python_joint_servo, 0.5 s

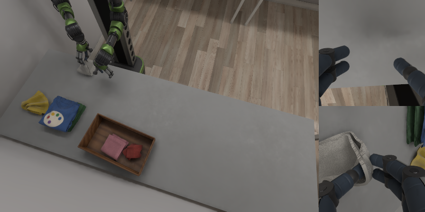R joints -45 -8 109 0 -102 52, 401 3 905, 63 -8 -77, 77 -9 64, 2, tips 0 -13 147, 12 5 147, -12 6 147. L joints 6 -3 101 40 -106 82, 426 190 876, 0 0 -100, -18 -98 0, 60, tips 0 39 146, 12 -38 147, -12 -38 147. Torso joints 727. Base. Camera 894 734 1835, -33 -9 -94, -28 96 1
right.servo_j([-0.791, -0.133, 1.901, 0.004, -1.775, 0.912])
right.gripper.move(0.002)
right.move_thumb(0.000, -0.013, 0.147)
right.move_index(0.012, 0.005, 0.147)
right.move_middle(-0.012, 0.006, 0.147)
left.servo_j([0.107, -0.060, 1.761, 0.698, -1.855, 1.434])
left.gripper.move(0.060)
left.move_thumb(0.000, 0.039, 0.146)
left.move_index(0.012, -0.038, 0.147)
left.move_middle(-0.012, -0.038, 0.147)
torso.move(0.727)
base.move(0.000, 0.000, 0.000)

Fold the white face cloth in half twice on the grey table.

right.servo_j([-0.719, -0.066, 1.835, 0.041, -1.812, 0.849])
right.gripper.move(0.000)
right.move_thumb(0.000, 0.002, 0.140)
right.move_index(0.012, -0.006, 0.142)
right.move_middle(-0.012, -0.004, 0.142)
left.servo_j([0.127, -0.071, 1.774, 0.697, -1.856, 1.438])
